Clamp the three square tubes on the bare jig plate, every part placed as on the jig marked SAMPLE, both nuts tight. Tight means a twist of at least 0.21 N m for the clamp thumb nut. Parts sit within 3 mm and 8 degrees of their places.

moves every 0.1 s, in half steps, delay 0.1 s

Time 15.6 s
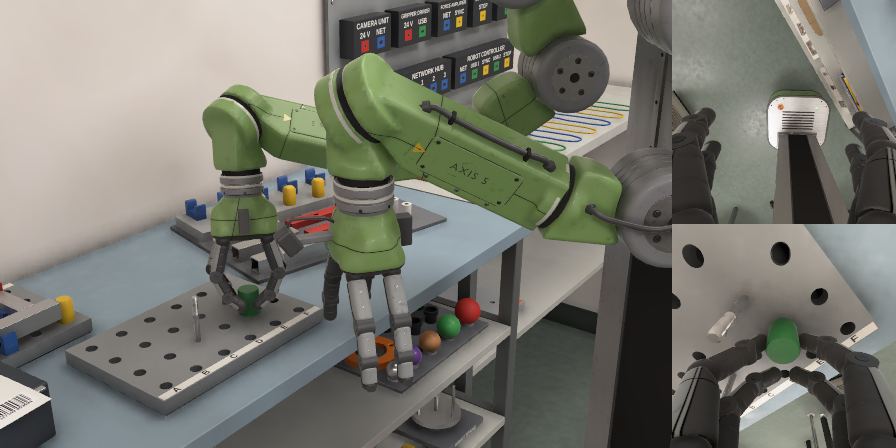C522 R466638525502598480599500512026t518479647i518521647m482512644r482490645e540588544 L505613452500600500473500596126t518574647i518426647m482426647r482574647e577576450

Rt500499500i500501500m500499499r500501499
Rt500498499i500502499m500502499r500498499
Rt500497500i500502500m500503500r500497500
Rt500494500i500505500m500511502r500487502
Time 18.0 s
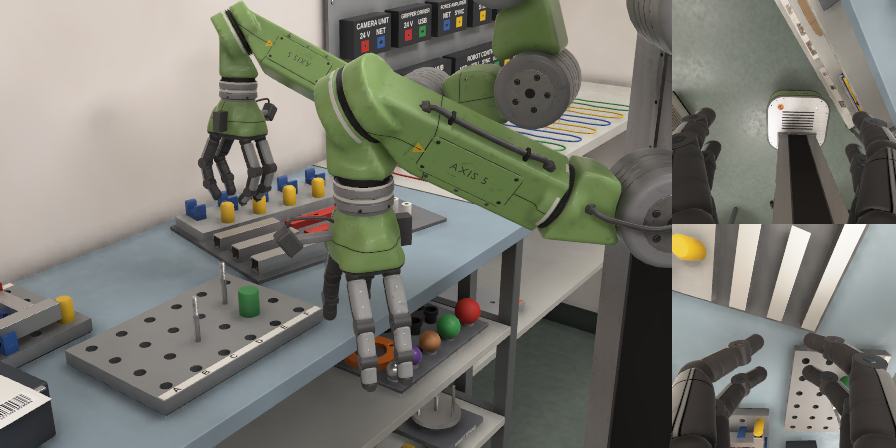C522 R458618586493599490579499438037t518474647i518527647m482527647r482474646e528578560 L505613452500600500473500596126t518574647i518426647m482426647r482574647e577576450

R559500604505552496500
R573500592505550496500
R585502583505548495500
R595506574504546493500
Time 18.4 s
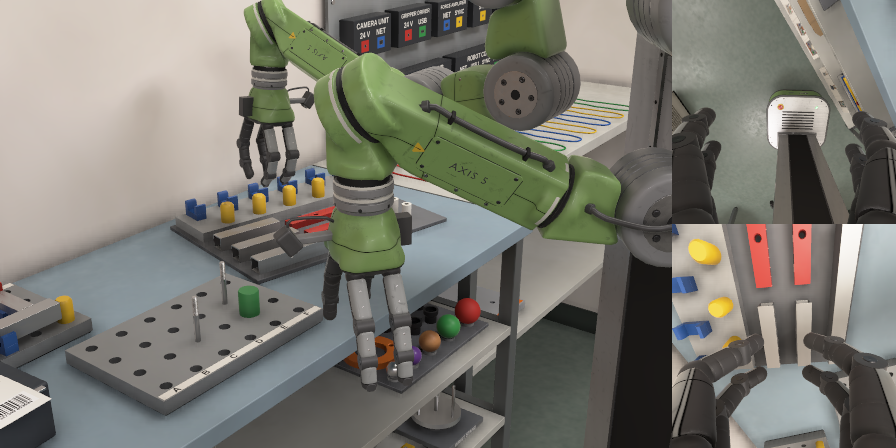C522 R471618608493600496550500413037t518474647i518527647m482527647r482474646e533579564 L505613452500600500473500596126t518574647i518426647m482426647r482574647e577576450

R601510566502546493500
R605514559503544495500
R608516556503542495500
R607524550502538493500e532504495
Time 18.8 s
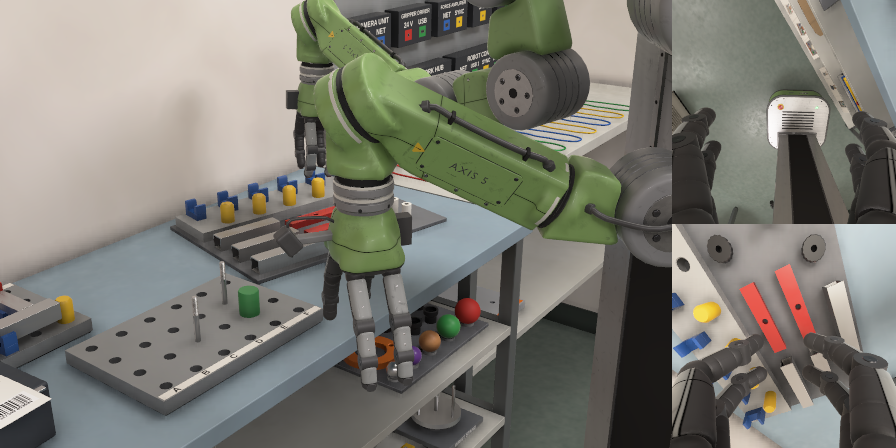C522 R493620622496600499519500402037t518474647i518527647m482527647r482474646e541581565 L505613452500600500473500596126t518574647i518426647m482426647r482574647e577576450

R603532545500536494500e528508497
R590540536500532494500
R574546528501524496500
R550548517501516496500
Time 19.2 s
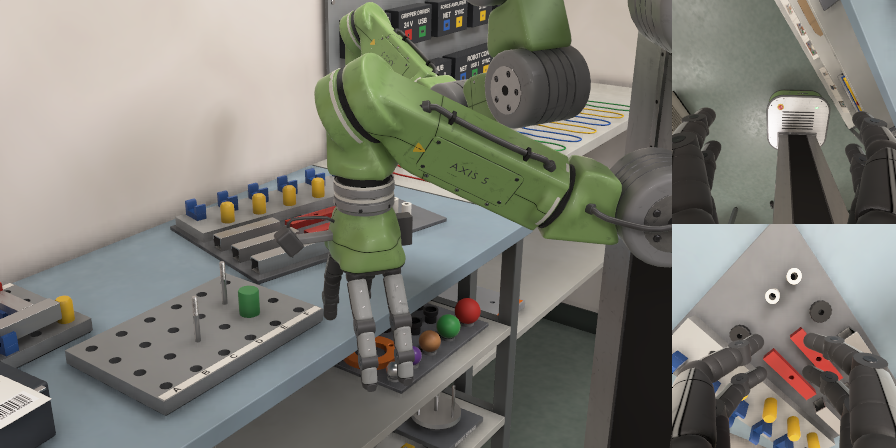C522 R513628631499600499493499400037t518474647i518527647m482527647r482474646e547584564 L505613452500600500473500596126t518574647i518426647m482426647r482574647e577576450

R525546508501510498500
R511534503
hold
hold
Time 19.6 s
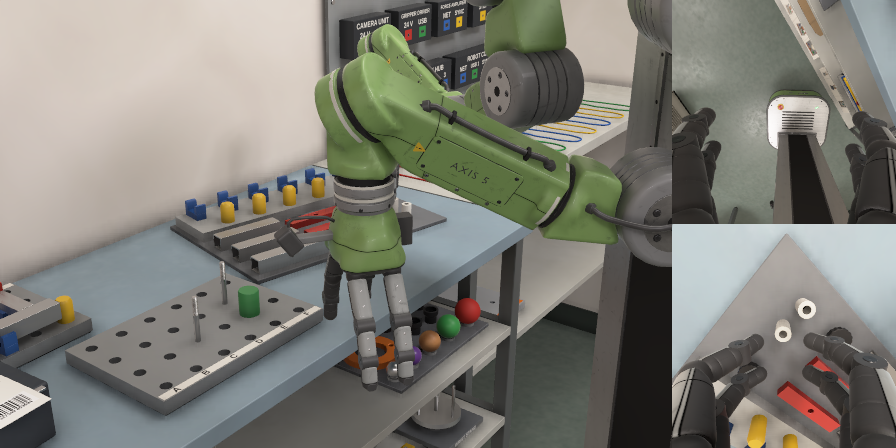C522 R519636634500600499487499401037t518474647i518527647m482527647r482474646e548588564 L505613452500600500473500596126t518574647i518426647m482426647r482574647e577576450

hold
hold
R501508498t500502500i500498500m500499500r500501500
R499516496t500509498i500487497m500487497r500512497
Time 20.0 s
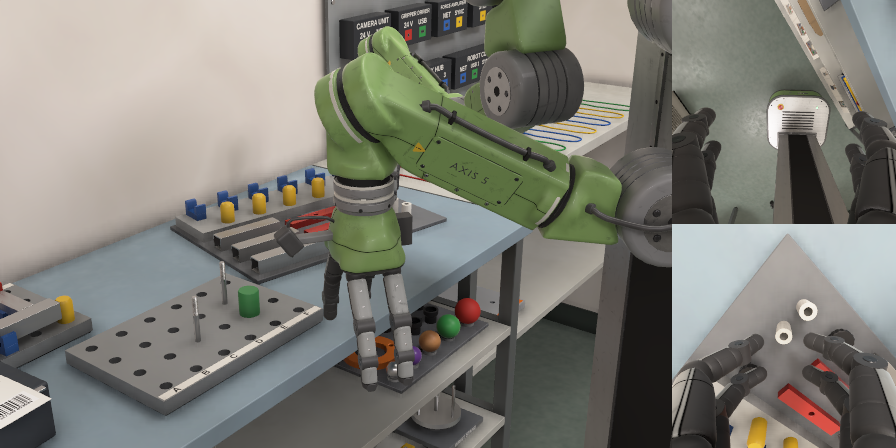C522 R519636633500600500487500401037t518474647i518527647m482527647r482474646e548588564 L505613452500600500473500596126t518574647i518426647m482426647r482574647e577576450

R499520498t500502500i500498500m500497500r500502500
R502518499t500506499i500491498m500491498r500508499
R502514499t500516494i500478491m500478491r500521492
R501510498t500499501i500502501m500502501r500498501
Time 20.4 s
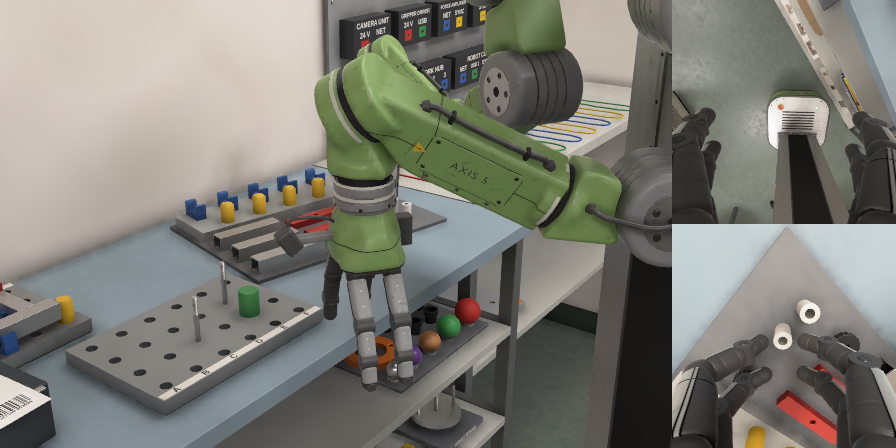C522 R518641633500600499487500401023t518480646i518519645m482518645r482481645e548590563 L505613452500600500473500596126t518574647i518426647m482426647r482574647e577576450

hold
Rt500492503i500510504
R502500499t500497501i500505502
Ri500501500
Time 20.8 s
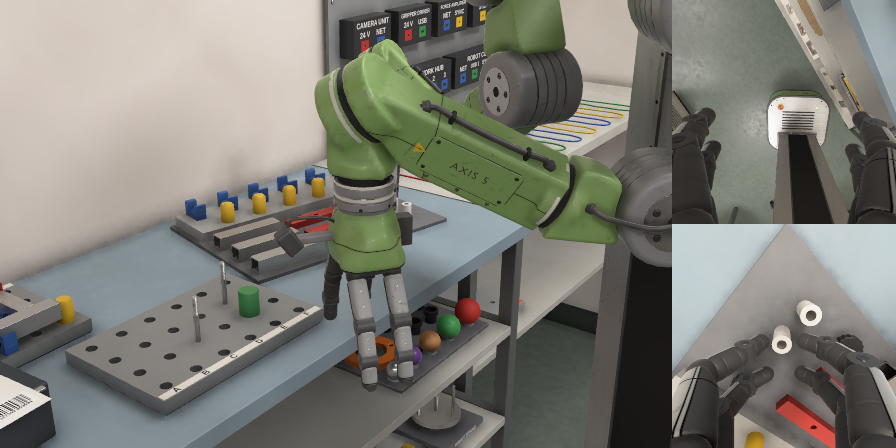C522 R518642633500600500487500401029t518477647i518522647m482521647r482479646e548591563 L505613452500600500473500596126t518574647i518426647m482426647r482574647e577576450

Rt500504499i500496499m500497500r500502500
Rt500506500i500493499m500495500r500505500
Ri500494500m500495500
Rt500505500i500495500m500495500r500505500
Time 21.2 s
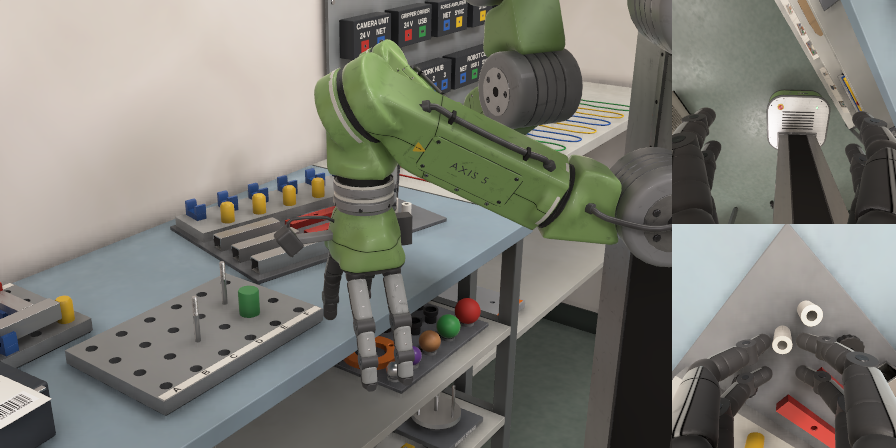C522 R518642633500600500487500401019t518482647i518517647m482518647r482481646e548591563 L505613452500600500473500596126t518574647i518426647m482426647r482574647e577576450

Rt500504500i500496500m500496500r500505500
Rt500505498i500494498m500494498r500505498
Rt500515493i500479490m500480490r500520491
Rt500523488i500467481m500469482r500530483
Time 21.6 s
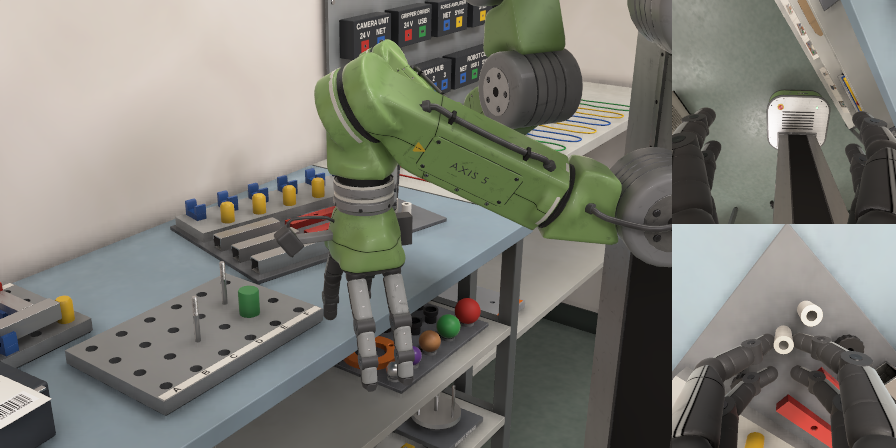C522 R518642633500600500487500401013t518486646i518515646m482509644r482490644e548591563 L505613452500600500473500596126t518574647i518426647m482426647r482574647e577576450

R502496499i500468482m500475485r500525486
R499484498t500521490i500469484m500480489r500520489
R497470497502498499500t500520490i500471485m500482490r500519490
R488456493500496500500t500520491i500472486m500482491r500518491
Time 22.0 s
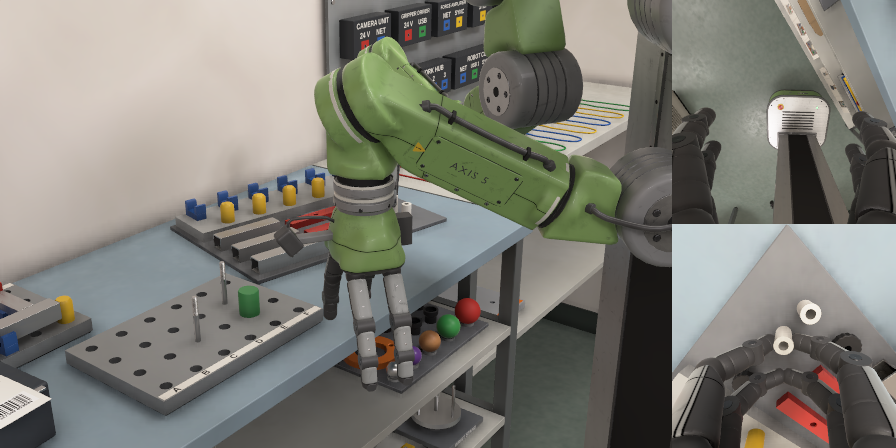C522 R518639633500600500488500401011t518487646i518514646m482505642r482494642e548589563 L505613452500600500473500596126t518574647i518426647m482426647r482574647e577576450

R478448487500494500500t500519491i500473486m500483491r500517491
R458446476500488500500t500518492i500474487m500484492r500516492
R439450467500482500500t500517492i500475488m500485492r500514492
R419454460498478501500t500516493i500477489m500487493r500513493
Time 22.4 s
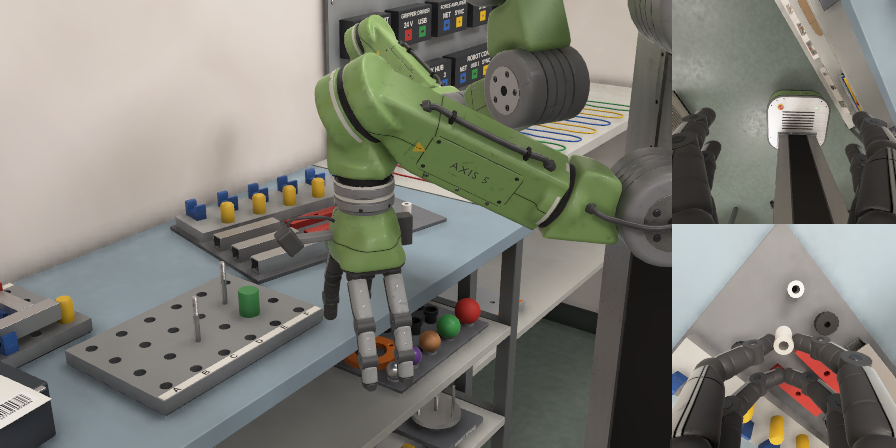C522 R509628629501600501497501400011t518486646i518514646m482505642r482494643e545585563 L505613452500600500473500596126t518574647i518426647m482426647r482574647e577576450

R406460453498474501500t500515493i500478490m500488494r500512494
R401466448500472500500t500515494
R399472442501470502500i500479491m500489495r500511495
R400478436499468502500t500514494
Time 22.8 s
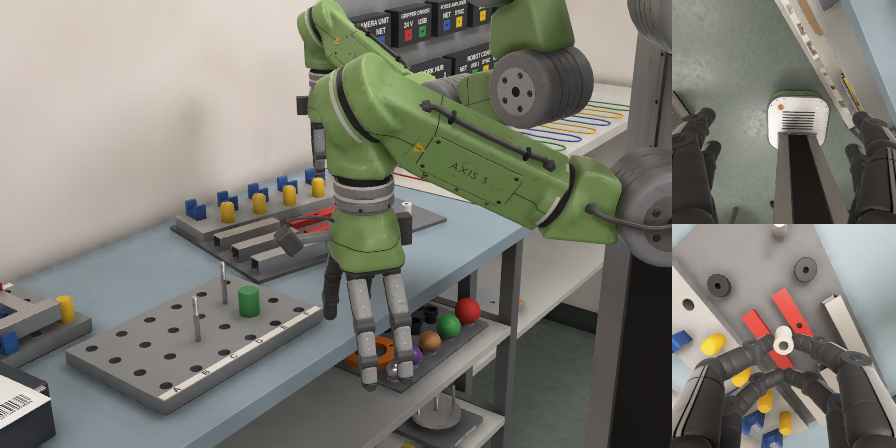C522 R488621618501600501517501401012t518486646i518514646m482505643r482494643e538580564 L505613452500600500473500596126t518574647i518426647m482426647r482574647e577576450

R403482433499468502500i500480491m500490495r500510495
R406486428499468502500t500512494i500482492m500492496r500508496
R411488423499466502500t500511495i500484493m500493497r500506497
R417490415499464502500t500510496i500485494m500494498
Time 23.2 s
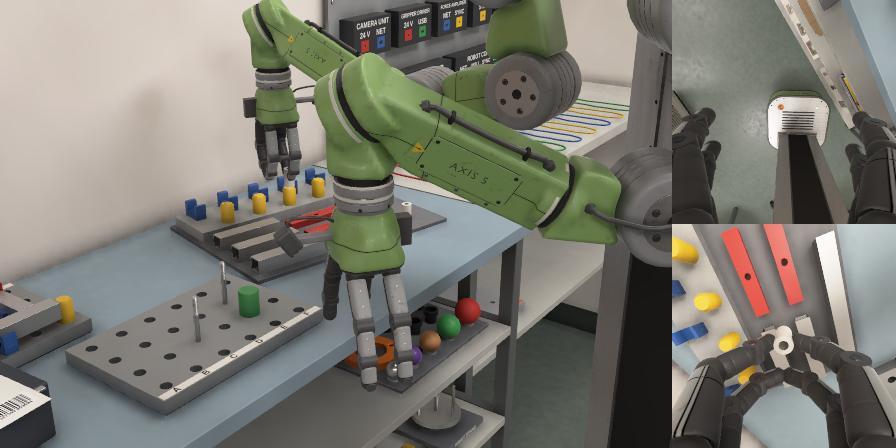C522 R467618603501600501540500409012t518486646i518514646m482505643r482493643e528578563 L505613452500600500473500596126t518574647i518426647m482426647r482574647e577576450

R423492407499464502500t500511495i500484493m500494497
R433496400499464502500t500512495i500483493m500492496r500508496
R444498393499464502500
R456498390501464502500
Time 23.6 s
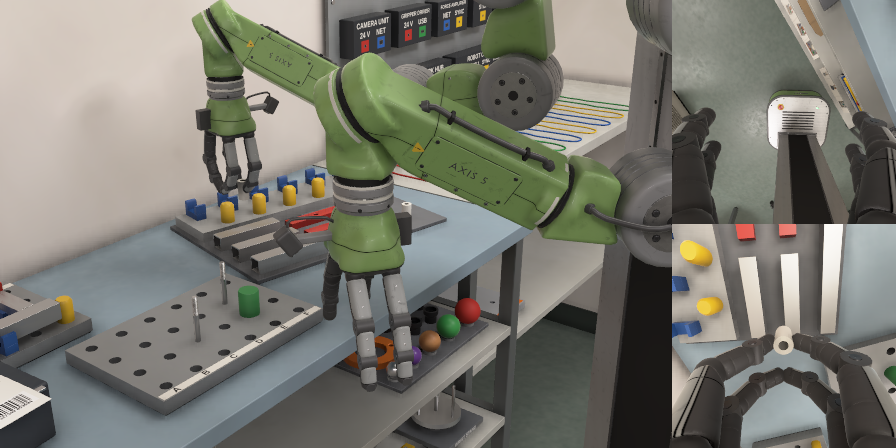C522 R451617582500600500563500423012t518486646i518514646m482505643r482493643e521576557 L505613452500600500473500596126t518574647i518426647m482426647r482574647e577576450

R467498385500464500500
R476498382498464501500
R486498379498464501500m500493497r500507497
R495498381499466502500
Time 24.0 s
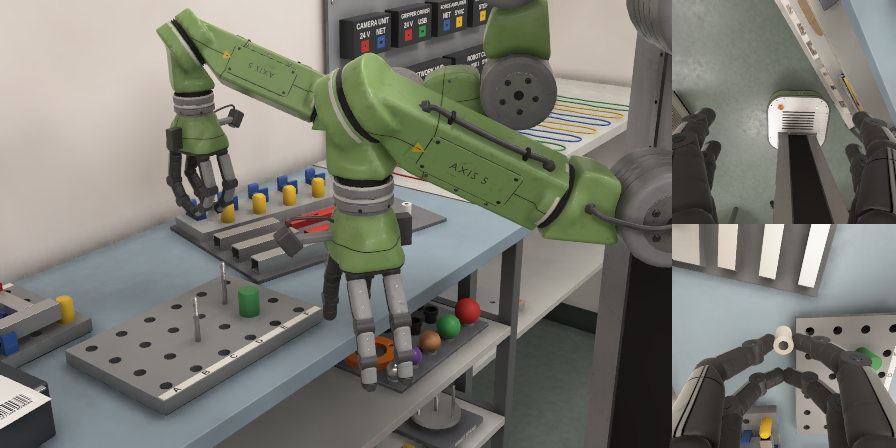C522 R445617557501600501582500442012t518486646i518514646m482505643r482493643e518576549 L505613452500600500473500596126t518574647i518426647m482426647r482574647e577576450

R502498379499468502500
R509500380498468501500
R511498381498468501500
R513498387498470501500e500492463
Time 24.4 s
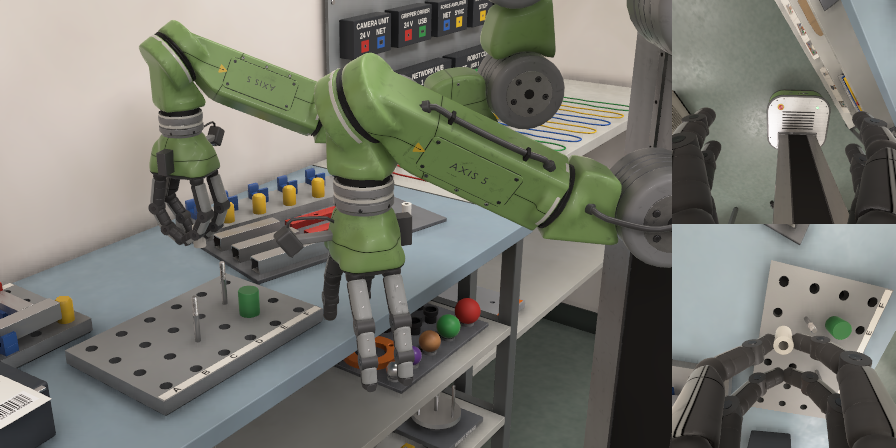C522 R446617531500600501593500464012t518486646i518514646m482505643r482493643e519577540 L505613452500600500473500596126t518574647i518426647m482426647r482574647e577576450

R515498394498474501500
R516500405498478501500t500511496i500484494m500494497
R515504419498480501500
R513510441498484501500
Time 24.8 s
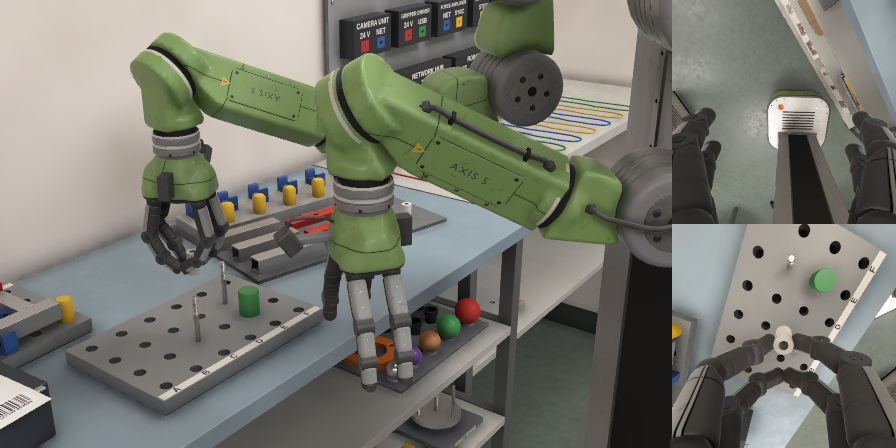C522 R448618510500600501598501481012t518486646i518514646m482505643r482493643e519576533 L505613452500600500473500596126t518574647i518426647m482426647r482574647e577576450

R508514462498490499500i500485494r500506498
R505510482t500510496i500486494m500496498r500504498
Rt500509497i500488496m500497499r500503499
R502500501t500508497i500489496m500498499r500502499
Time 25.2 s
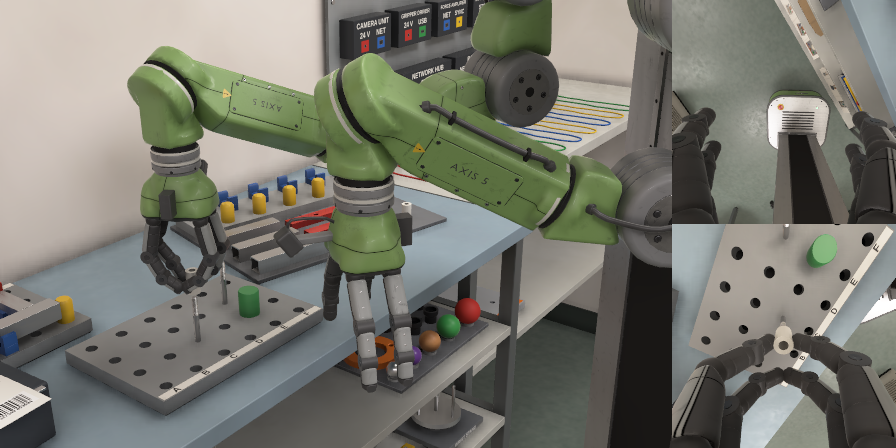C522 R449620504500600500599500485012t518486647i518514646m482505643r482493643e519577531 L505613452500600500473500596126t518574647i518426647m482426647r482574647e577576450

Rm500499499
Rt500507497i500490496m500499500r500501500
Rt500506497i500491497m500501500r500499500
Ri500492497
Rt500506498
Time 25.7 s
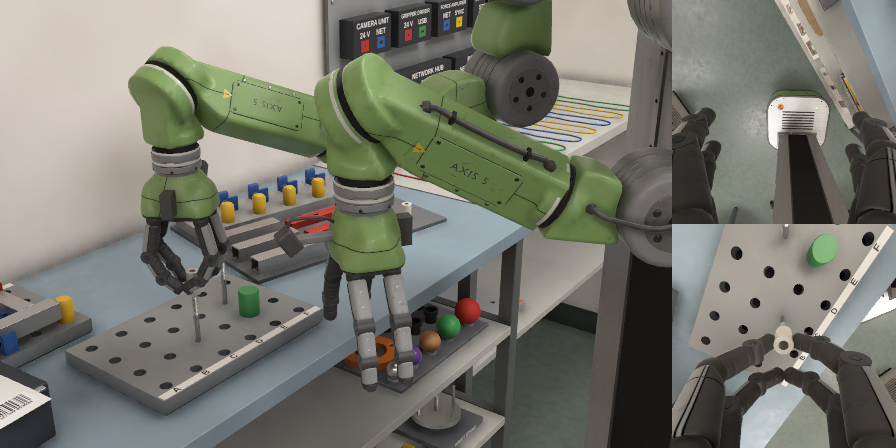C522 R449620505500600500599500485013t518486646i518514647m482507644r482492644e519577532 L505613452500600500473500596126t518574647i518426647m482426647r482574647e577576450

Rt500509496i500488495m500496498r500504498
Rt500513495i500482492m500490496r500510496
Ri500481491m500489495r500511495
Rt500514494i500480491
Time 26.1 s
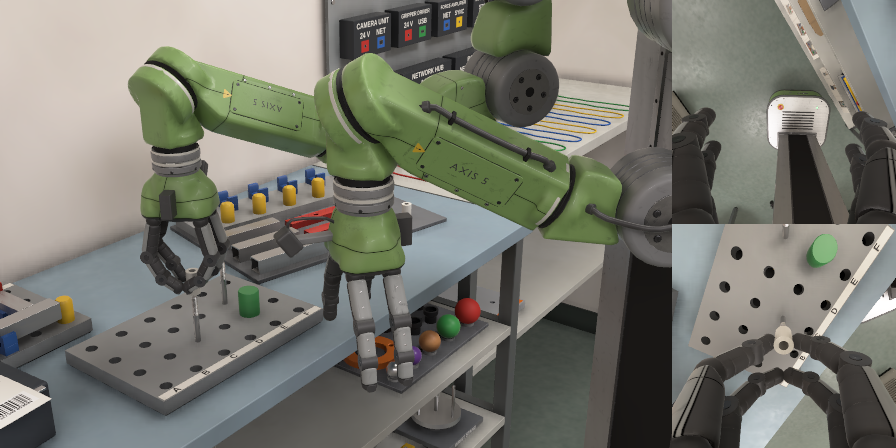C522 R449620505500600500599500485012t518486646i518514646m482505643r482493643e519577532 L505613452500600500473500596126t518574647i518426647m482426647r482574647e577576450

R501502502t500513495i500481492m500491496r500509496
R501506502t500512495i500483493m500493497r500508497
R501506502r500507497
R502506501t500511496i500485494m500494498r500506498
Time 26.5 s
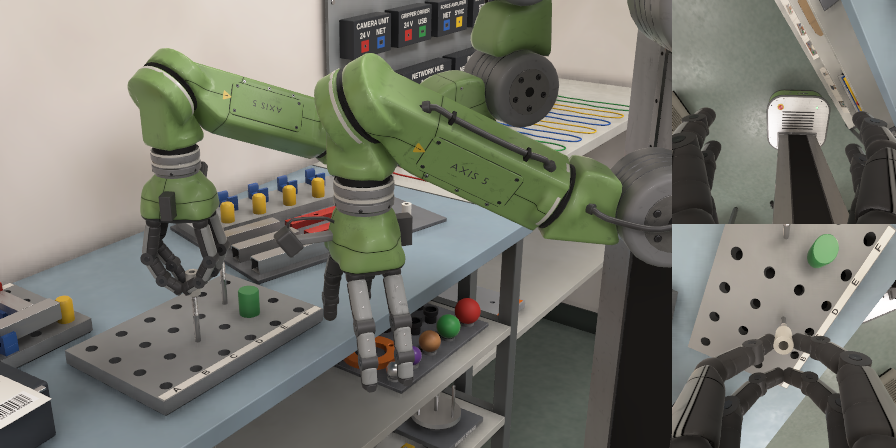C522 R449621505500600500599500485012t518486646i518514646m482505643r482493643e519577532 L505613452500600500473500596126t518574647i518426647m482426647r482574647e577576450

R502508499t500510496i500486495m500495498r500505498
R502508499i500487495m500496498r500504498
R502504499501500502500t500509497i500488496m500497499r500503499
R502502501t500508497i500489496m500498499r500502499
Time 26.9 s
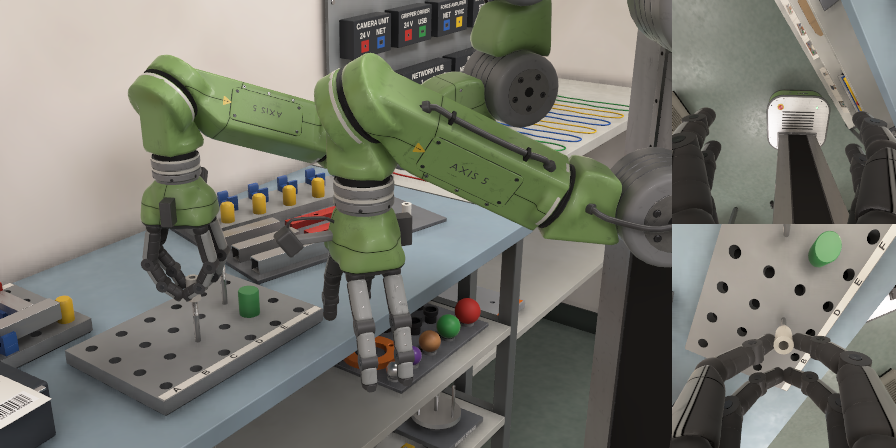C522 R449623505500600500599500485012t518486646i518514646m482505643r482493643e519579532 L505613452500600500473500596126t518574647i518426647m482426647r482574647e577576450

Rt500507498i500490497m500499500r500501500
Rt500506498i500491497m500501500r500499500
Rt500505498i500492497
R502502499t500504498i500494498m500503501r500497501
R502512499i500495498m500503501r500497501
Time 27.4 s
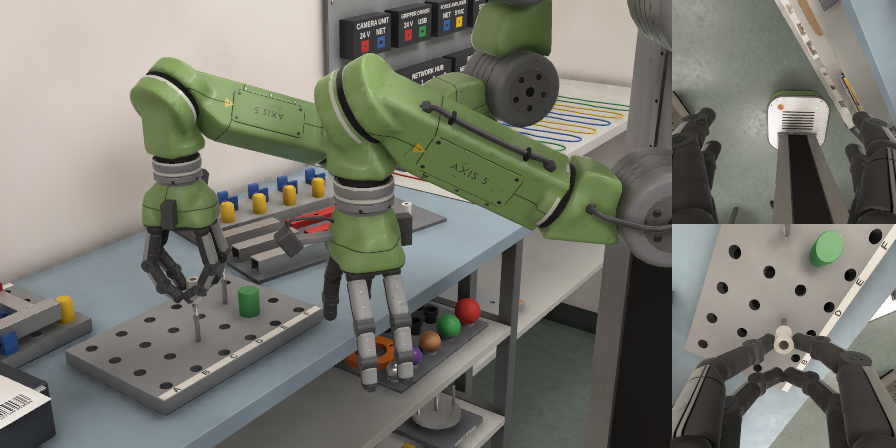C522 R449623505500600500599500485013t518486647i518515647m482507644r482492644e519579532 L505613452500600500473500596126t518574647i518426647m482426647r482574647e577576450

R502526501i500494498m500502501r500498501
R502540501t500507497i500490496m500497499r500503499
R502548501t500510496i500485494m500492497r500508497
R502552499t500511496i500484494m500491496r500509496
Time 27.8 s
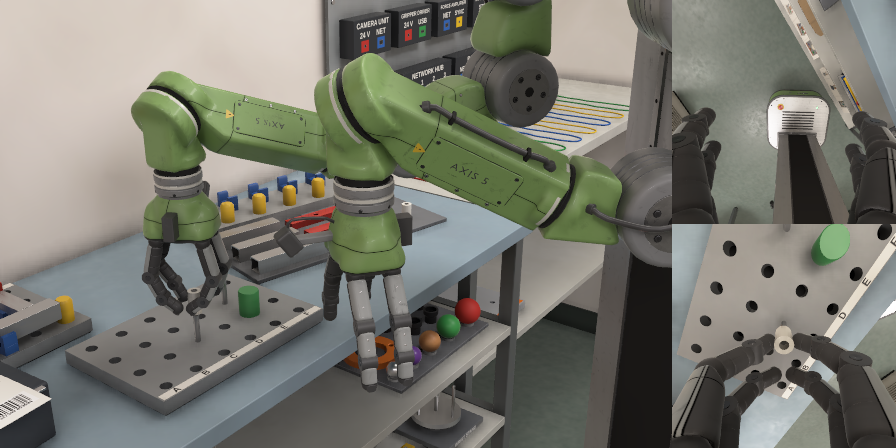C522 R449630505500600500599500485013t518486646i518515647m482508644r482491644e520583532 L505613452500600500473500596126t518574647i518426647m482426647r482574647e577576450

R502544499
R502528501t500510497i500486495m500495498r500505498
R502514501t500508497i500487495m500497499r500503499
Rt500507497i500489496m500499499r500501499
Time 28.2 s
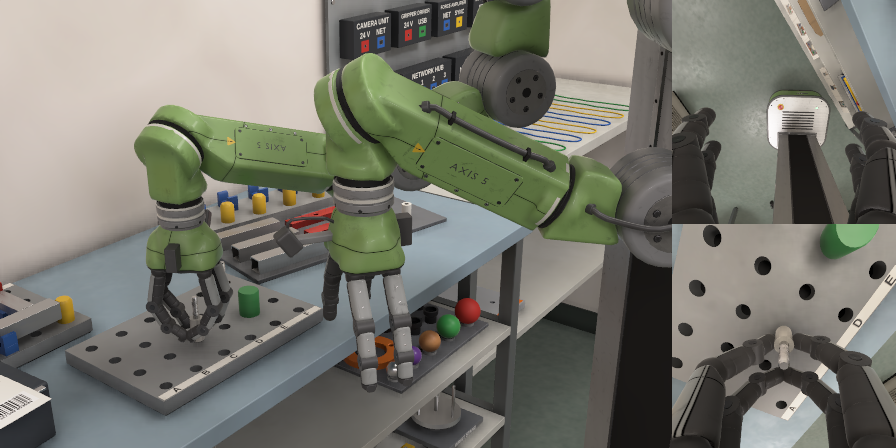C522 R449638505500600500599500485012t518486647i518515647m482505643r482493643e521586532 L505613452500600500473500596126t518574647i518426647m482426647r482574647e577576450

Rt500505498i500492497m500501500r500499500
Rt500504498i500494498m500503501r500498501
Rt500505498i500493498m500502501
Rt500503499i500497499m500500501
Rt500501500i500499500m500499499r500501499
Rt500499500i500501500m500499499r500500499
Rt500498500i500501500m500501499r500499499
Rt500498500i500502500m500503500r500497500
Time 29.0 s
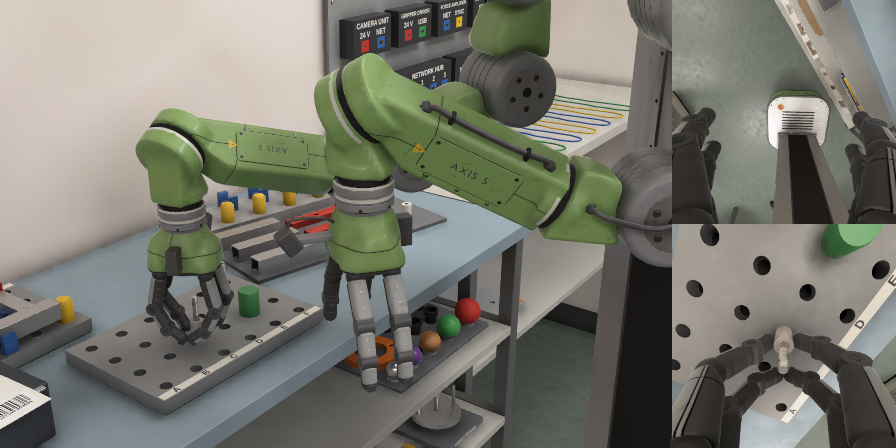C522 R449639505500600500599500485016t518484647i518516647m482507644r482491644e521586532 L505613452500600500473500596126t518574647i518426647m482426647r482574647e577576450

Rt500497500i500503500m500504500r500497500
Rt500495500i500506500m500510502r500492502
Ri500504500m500510502r500491502
Rm500509503r500492503
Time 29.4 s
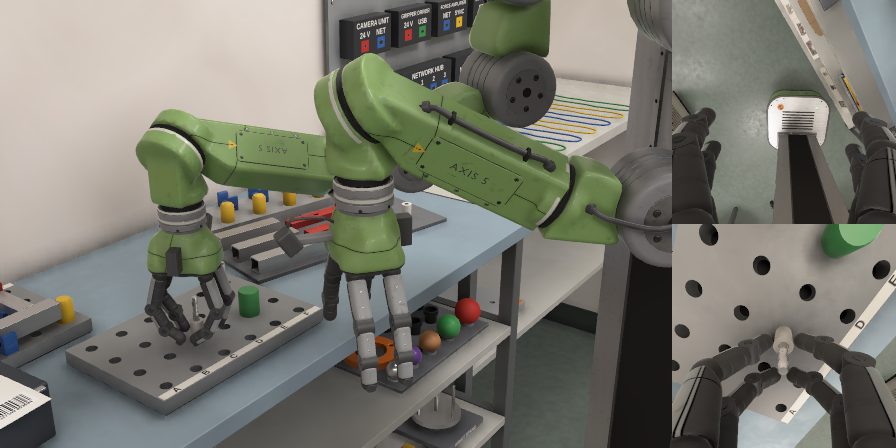C522 R449639505500600500599500485024t518480647i518520647m482513644r482486644e521586532 L505613452500600500473500596126t518574647i518426647m482426647r482574647e577576450

Rm500506502r500495502
R500490500r500497501
R500476500r500498500
R503460503m500501500
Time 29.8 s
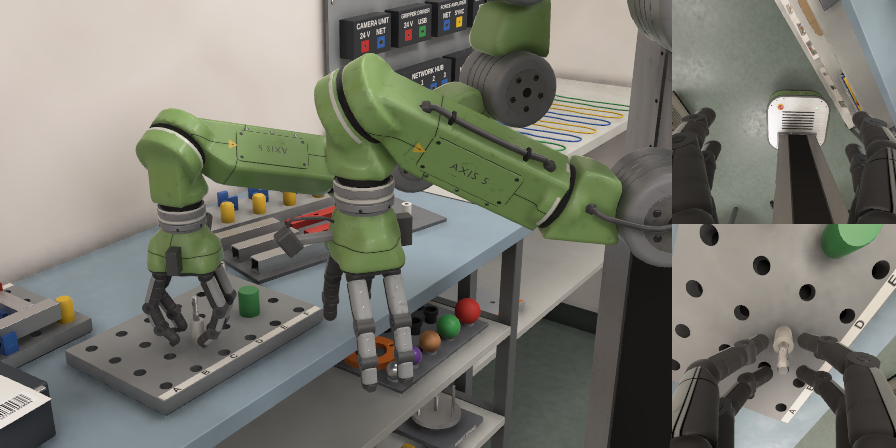C522 R449637505500600500599500485027t518478647i518521647m482521647r482480647e520585532 L505613452500600500473500596126t518574647i518426647m482426647r482574647e577576450

R505450509500502500500
R505448528500510500500
R504456555499520498500
R507468581499530498500
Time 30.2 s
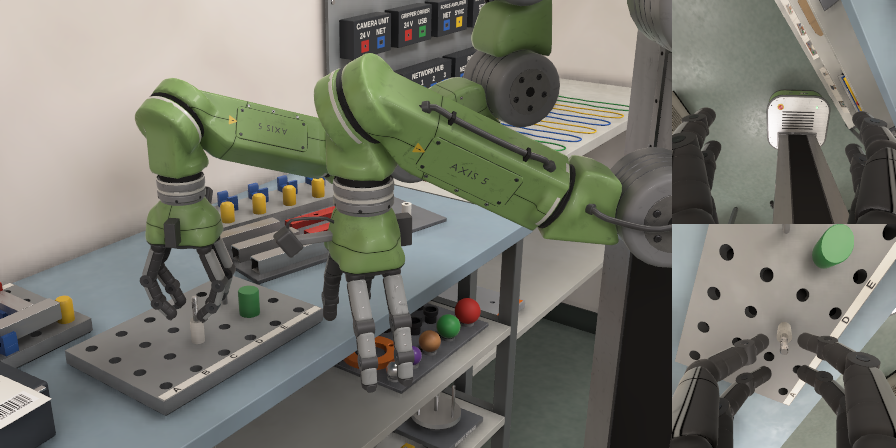C522 R449627509499600500598501480027t518478647i518521647m482521647r482479647e521582534 L505613452500600500473500596126t518574647i518426647m482426647r482574647e577576450

R509478601501536498500
R511486611502540499500
R515492616502544499500
R519498617501544498500
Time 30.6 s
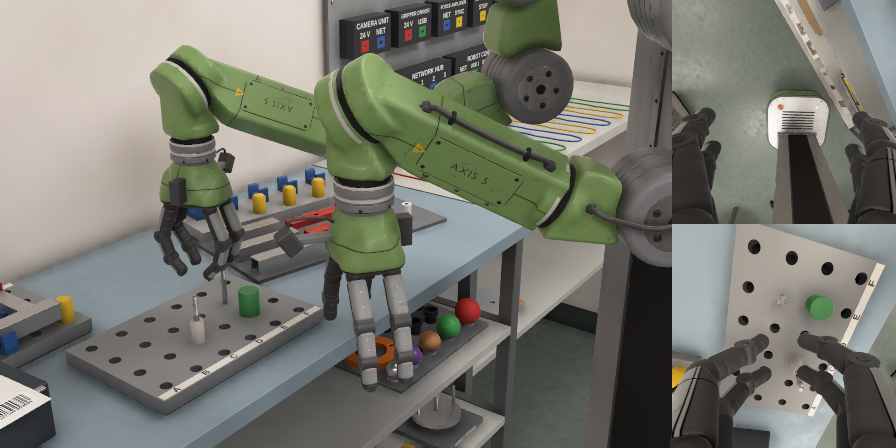C522 R451623530499600500589500454027t518478647i518521647m482521647r482479647e526582542 L505613452500600500473500596126t518574647i518426647m482426647r482574647e577576450

R521500617501546498500
R527500615502546499500
R533500615502546499500
R539500612502548499500
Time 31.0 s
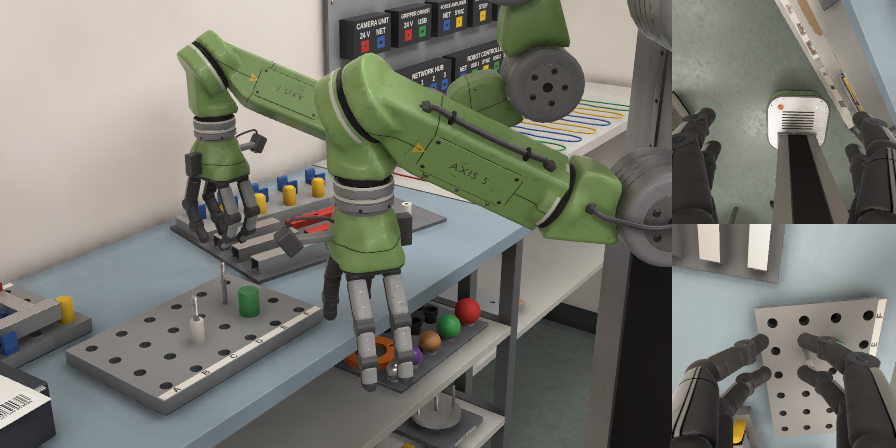C522 R456623555500600499569500428027t518478647i518521647m482521647r482479647e531583549 L505613452500600500473500596126t518574647i518426647m482426647r482574647e577576450

R544500610502548499500
R552500608502548499500
R561500604501548498500
R568498598501550498500
